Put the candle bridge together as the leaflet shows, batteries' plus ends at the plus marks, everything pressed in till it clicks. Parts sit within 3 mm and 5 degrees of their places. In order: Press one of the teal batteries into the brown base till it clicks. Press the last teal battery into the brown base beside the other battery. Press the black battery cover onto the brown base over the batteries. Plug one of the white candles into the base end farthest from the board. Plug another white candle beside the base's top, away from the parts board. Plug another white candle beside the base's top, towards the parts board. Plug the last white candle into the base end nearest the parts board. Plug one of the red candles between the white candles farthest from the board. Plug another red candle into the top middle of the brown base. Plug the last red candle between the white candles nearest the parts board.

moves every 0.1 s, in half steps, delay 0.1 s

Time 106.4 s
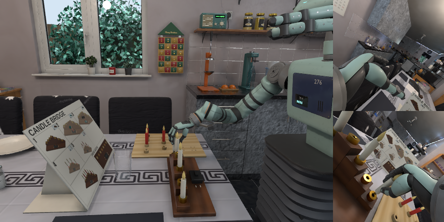C515 R510586459466594492408465480010t512527604i520549605m505549605e596571520 L541485334413515546548504588080t513510603i518411604m503411605e630527294

R501510502
R503508500
R501504502
R501500502
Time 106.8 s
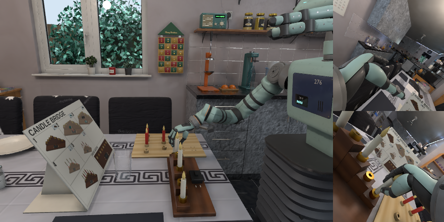C515 R510589459466594492408465480010t512527604i520549605m505549605e597572520 L541485334413515546548504588080t513510603i518411604m503411605e630527294

hold
hold
R501498502t500505498i500498499m500498499
R500500503t501500500i500499500m500499500
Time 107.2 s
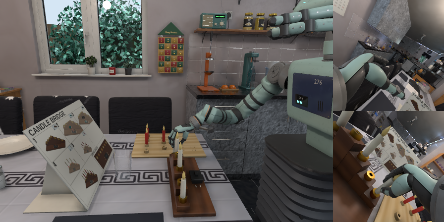C515 R510589459466594492408465480010t512527604i520549605m505549605e597572520 L541485334413515546548504588080t513510603i518411604m503411605e630527294

R501500504t500499500i500501500m500501500
R503498503499498498500t500499500i500502500m500502500
R501488502501500492500t500498500i500503500m500503500
R498474501503500482500t500497500i500503500m500503500
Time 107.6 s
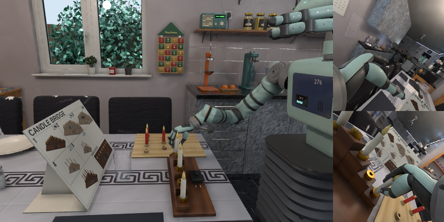C515 R510589459467594491408466479013t513525604i520551605m505551605e597572520 L541485334413515546548504588080t513510603i518411604m503411605e630527294

R497464500507500474500i500503500
R497458500509500472500t500499500i500503500m500503500
R497460500508500475500m500503500
R499468498506500479500i500502500
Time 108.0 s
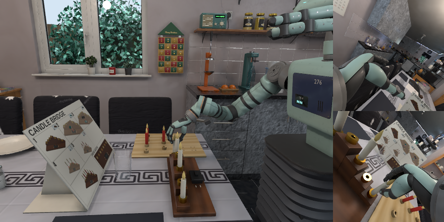C515 R510583459483598496404483478019t512522604i520554605m505554605e589567518 L541485334413515546547504588080t513510603i518411604m503411605e630527294

R500480500503500487500
hold
hold
Rt500503500i500498500m500497500
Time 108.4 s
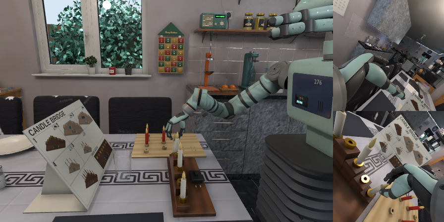C515 R510579459493600498403493478021t512522604i520556605m505556605e583564516 L541485334413515546548504588080t513510603i518411604m503411605e630527294

Rt500505500i500496500m500495500
R501500502m500495500
Rt500504500i500496500m500495500
Rt500504500i500496500m500495500
Rt500504500i500496500m500495500
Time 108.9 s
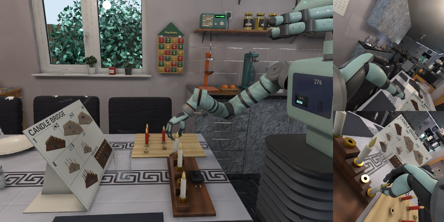C515 R510579459493600499403493478012t513527604i520552605m505551606e583564516 L541485334413515546548504588080t513510603i518411604m503411605e630527294

Rt500504500i500495500m500494500
Rt500501500i500495500m500498499
Rt500499500i500495500m500500499
Ri500495500
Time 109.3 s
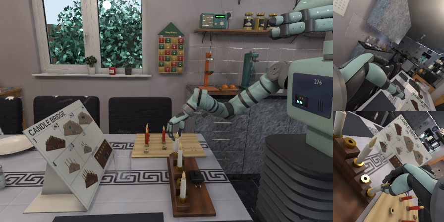C515 R510579459493600499403493478005t513529605i520547605m505547606e583564516 L541485334413515546548504588080t513510603i518411604m503411605e630527294

Rt500506498i500499499m500497499
Rt501511497i499498498m500494498
Rt501508498i499501499m500496499
Ri499499499
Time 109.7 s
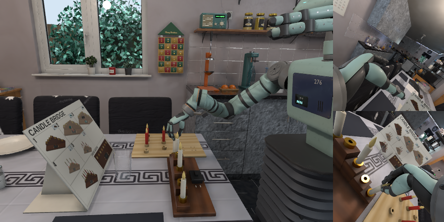C515 R510579459493600499403493478003t512530604i520545605m505546605e583564516 L541485334413515546548504588080t513510603i518411604m503411605e630527294

Rt501507498i499497499m500496498
R501500502i499496499m500495498
R501502502t500508498
R503508503
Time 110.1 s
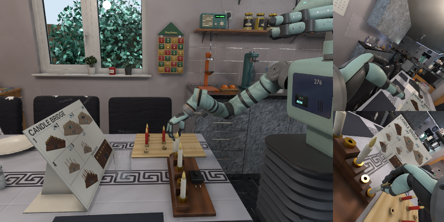C515 R510580459493600499403493478003t513531604i520546605m505546605e583564516 L541485334413515546548504588080t513510603i518411604m503411605e630527294

R503514503t500509497i499496498
R501520502t501510496i499495498m499494497
R501526502t501511496
R500526503m500495499
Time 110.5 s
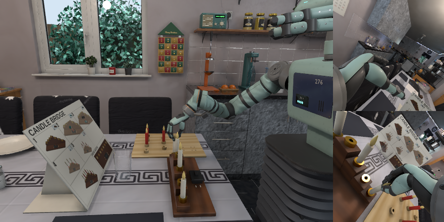C515 R510581459493600499403492478002t513531604i520546605m505545604e584564516 L541485334413515546548504588080t513510603i518411604m503411605e630527294

R501530502
R501530502m500496500
hold
hold
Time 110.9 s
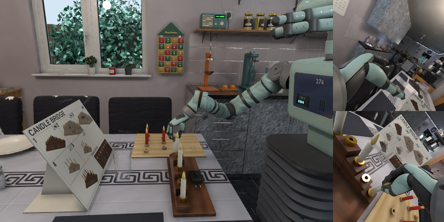C515 R510581459492600498403491478001t513531604i520544605m505544603e584564516 L542485334413514547548504588080t513510603i518411604m503411605e630527294

hold
R503522503t500506498i500499499m500498500
R503516503t501500500i500501500m500499500
R500508503t500499500m500501500
R501500502t500498500i500502500
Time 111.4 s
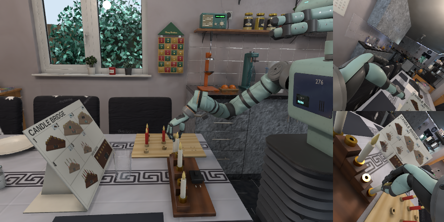C515 R510581459492600499403492478002t513530604i520545604m505545602e584565516 L541485334413515546548504588080t513510603i518411604m503411605e630527294

R503492503t500498500i500503500m500503501
R504482502t500497500i500503500m500503500
R503462500t499492500i500510500m500509501
R503448503t499495500i500506500m500505501
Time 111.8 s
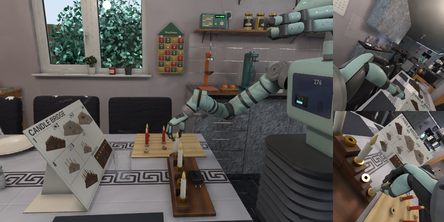C515 R510580459493600499403493478008t513527604i520548604m505547603e584564516 L541485334413515546548504588080t513510603i518411604m503411605e630527294

R502444512498502504500t500492501i500510501m500510502
R497444525498504510500
R494444546498506517500t500497500m500506501
R490446564497510525500i500502500
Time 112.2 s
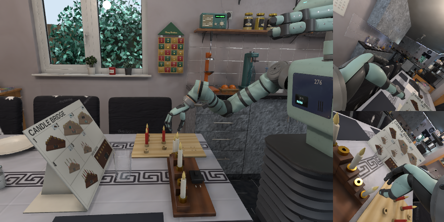C515 R509569462490599498403489479025t513520605i520558605m505557605e581561517 L541485334413515546548504588080t513510603i518411604m503411605e630527294

R491456574497512531500m500502500
R489470581497512531500
R485486589497516528500
R482500595499518524500
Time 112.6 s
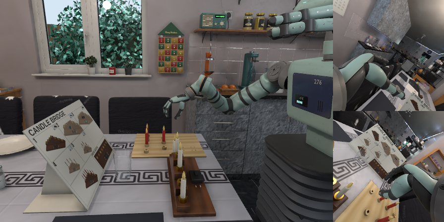C515 R506559477469595497406469488028t513519604i520560605m505560605e588560527 L541485334413515547548504588080t513510603i518411604m503411605e630527294

R480518596499518514500e544498539
R480534593499516506500e535496531
R483550583499514498500
R486562568499512496500
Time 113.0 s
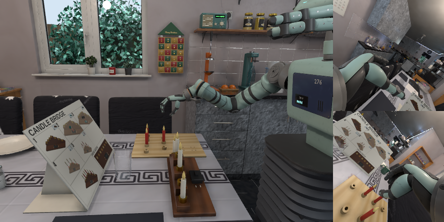C515 R501563498458591501409458500028t513519604i520560605m505560605e598560536 L541485334413515547548505588080t513510603i518411604m503411605e630527294

R490560544500510497500
R496550524500506500500
R500532510
R503516503
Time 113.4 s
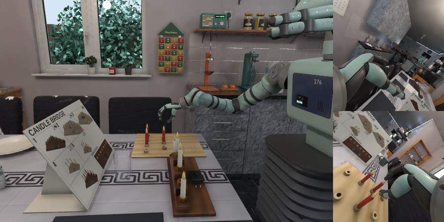C515 R498576508460592503408460507028t513519604i520560605m505560605e603563537 L541485335413515546548504588080t513510603i518411604m503411605e630527294

R503506500
R502502499
R502500499
hold
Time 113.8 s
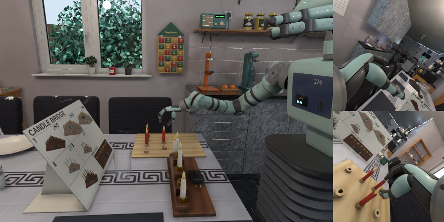C515 R499579509460592503409460507028t513519604i520560605m505560605e604564536 L541485335413515546548504588080t513510603i518411604m503411605e630527294

R503498500
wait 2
R501512502
R501526502
R501542502
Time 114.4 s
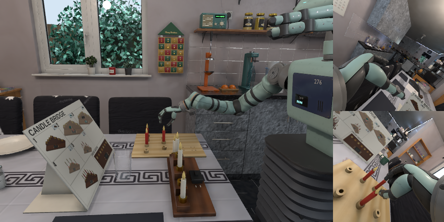C515 R499580509460592503409460507028t513519604i520560605m505560605e604564536 L541485335413515546548504588080t513510603i518411604m503411605e630527294

R501554502
R501550502
R501542502
R501532502
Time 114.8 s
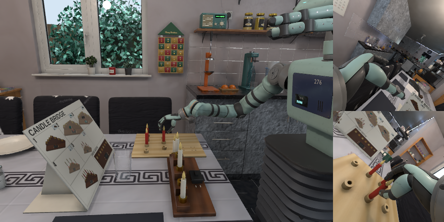C515 R498591509460592503409460507028t513519604i520560605m505560605e606568533 L541485335413515546548504588080t513510603i518411604m503411605e630527294

R503522500
R503510500
hold
hold
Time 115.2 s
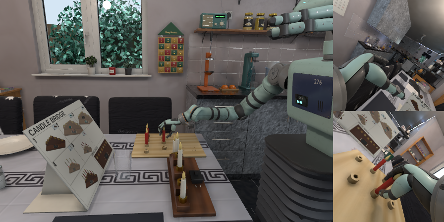C515 R498597509460592503409460507028t513519604i520560605m505560605e607569532 L541485335413515546548504588080t513510603i518411604m503411605e630527294

Rt500502500i500498500m500498500
R501496502t500508500i500492500m500492500
Rt500511500i500488500m500489500
Rt500501500i500499500m500499500
Rt500506499i500498499m500498499
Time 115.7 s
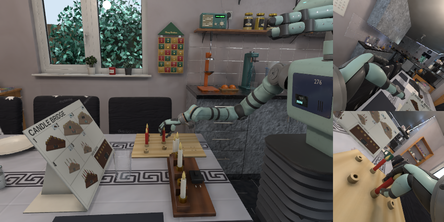C515 R498597509460592503409460507016t513525604i520553605m505554605e607569532 L541485335413515546548504588080t513510603i518411604m503411605e630527294

Rt501509497i499497498m500497498
R503496500t501511497i499494498m500494498
R503488500i499495499
R501480502
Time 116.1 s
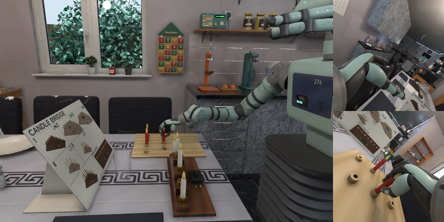C515 R498597509460592503409460507011t513528604i520552605m505552604e607569532 L541485335413515546548504588080t513510603i518411604m503411605e630527294

R500474500
R502474499
R503480500
R501488502
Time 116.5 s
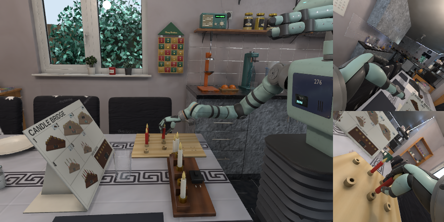C515 R498592509460592503409460507011t513528604i520551605m505552604e606568533 L541485335413515546548504588080t513510603i518411604m503411605e630527294

hold
hold
hold
R503480500e493490508
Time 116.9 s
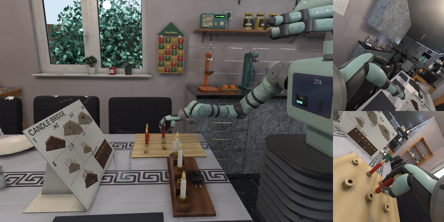C515 R498591509460592503409460507011t513528604i520551605m505552604e606568533 L541485335413515546548504588080t513510603i518411604m503411605e630527294

R505460496
R507438484500498500500
R513422469501496502500
R521418452500494503500
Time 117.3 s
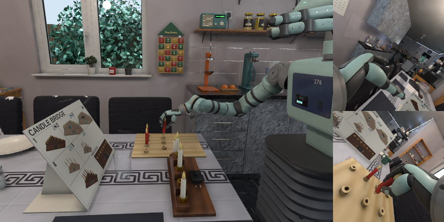C515 R499581507460592503409460506011t513528604i520551605m505552604e605566535 L541485335413515546548505588080t513510603i518411604m503411605e630527294

R527422435500494503500
R531430424499494506500
R533440417499492506500
R535450413499492506500e472510466
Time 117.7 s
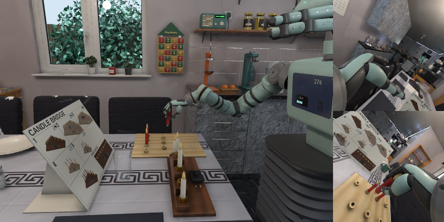C515 R505566492457590501410457502011t513528604i520551605m505552604e601566532 L541485335413515546547504588080t513510603i518411604m503411605e630527294

R537456409499492506500
R537462406501490504500
R537466406500490503500
R536468404498490501500
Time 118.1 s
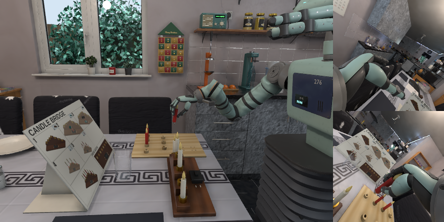C515 R512557471454589498412454496011t513528604i520551605m505552604e595569523 L541485334413515546547504588080t513510603i518411604m503411605e630527294

R534472403498490501500e467508431
R534476403500490500500e468504428
R533480401500488497500
R529484399499488496500
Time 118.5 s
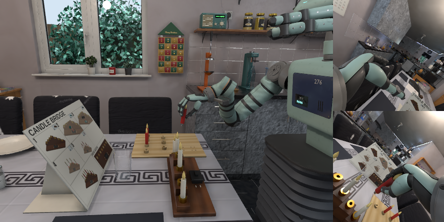C515 R520552449454588495412453489011t513528604i520551605m505552604e588571507 L541485334413515546547504588080t513510603i518411604m503411605e630527294

R523486399499490493500e473492416
R518492398499490493500e460472437
R511500396499490493500e447454460
R499512400501490492500e445444470
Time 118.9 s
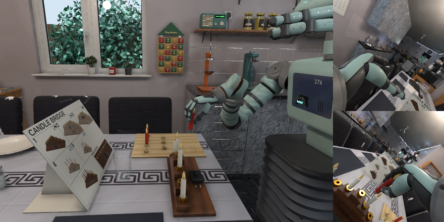C515 R524550426458591492411458482011t513528604i520551605m505552604e581569490 L541485334413515546547504588080t513510603i518411604m503411605e630527294

R486524406501492492500e449440475
R473542419499492493500e458446480
R464556434499492493500e472462481
R461572452499494493500e486480486
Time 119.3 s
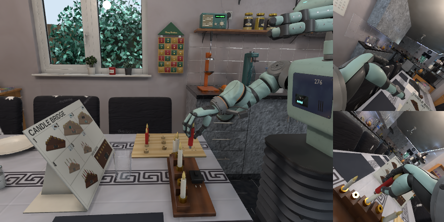C515 R520558406464593491410463477011t513528604i520551605m505552604e570557483 L541485334413515546547504588080t513510603i518411604m503411605e630527294

R465580469499494496500e497494493
R477574485t500509497i500496499m500497499e503504500
R489558496499496498500
R497536503
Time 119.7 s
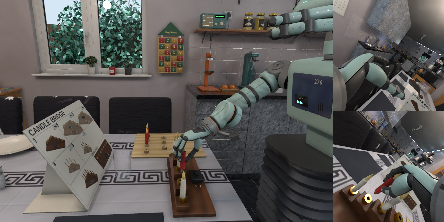C515 R514574399467594490410466474011t513528604i520551605m505552604e569555480 L541485334413515546547504588080t513510603i518411604m503411605e630527294

R501516504
R501506504
R500502503
hold
